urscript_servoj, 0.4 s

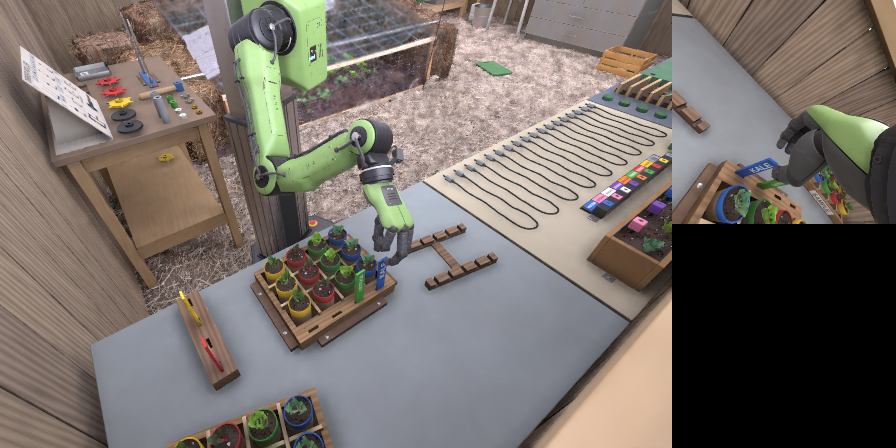R joints 27 31 104 -97 17, 556 -414 975, -4 -29 -96, 88 -46 10, 27, tips 14 25 124, 24 68 126, 6 68 125, -10 41 63. Torso joints 697. Base. Camera 711 -844 1485, -38 61 -69, 86 52 -2
servoj([0.4768, 0.5361, 1.8176, -1.6980, 0.2979])
rq_move(182)
set_thumb([0.014, 0.025, 0.124])
set_index([0.024, 0.068, 0.126])
set_middle([0.006, 0.068, 0.125])
set_ring([-0.010, 0.041, 0.063])
set_torso([0.697])
set_base([0.000, 0.000, 0.0000])

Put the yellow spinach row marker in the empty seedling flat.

servoj([0.4940, 0.5355, 1.8160, -1.7194, 0.2860])
rq_move(180)
set_thumb([0.015, 0.025, 0.124])
set_ring([-0.010, 0.040, 0.065])
set_base([0.000, 0.000, -0.0005])
